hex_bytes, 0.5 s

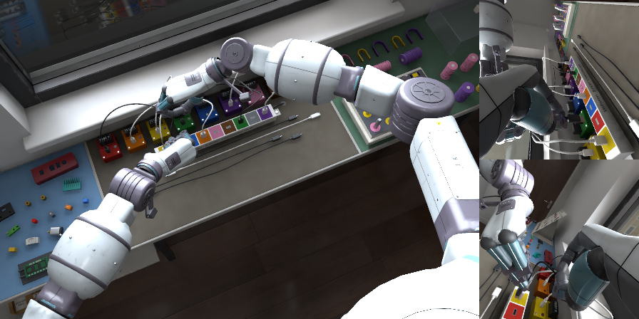R -189 1122 575, -42 89 -16, -85 -45 -27, 0, tips 24 49 134, 28 65 136, 9 56 79. L -180 1172 521, -19 66 73, -92 15 -37, 0, tips 22 -47 154, 25 -66 156, 9 -55 79. Base. Camera 1299, 0 93 37, 100 0 0

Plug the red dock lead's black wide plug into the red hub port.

7367AD8B17BF85873BFFF800800800800800800800800800880824969800800800FFF800800800800800800800800800800800800
